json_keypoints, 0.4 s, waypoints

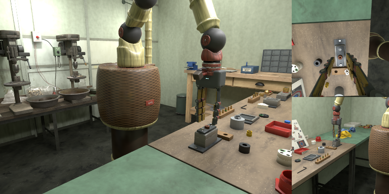R 593 -60 928, 0 0 -100, -100 -6 0, 44. Base. Camera 963 -682 1174, -74 63 -23, 65 76 -1
{"arm": {"points": [592.6, -59.9, 1048.4, 624.9, -58.4, 928.4, 561.0, -61.9, 928.3]}, "base": [0.0, 0.0, 0.000]}

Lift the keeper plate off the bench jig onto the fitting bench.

{"arm": {"points": [592.7, -60.0, 1024.3, 625.2, -58.3, 904.4, 561.3, -62.2, 904.1]}, "base": [0.1, 0.1, 0.000]}
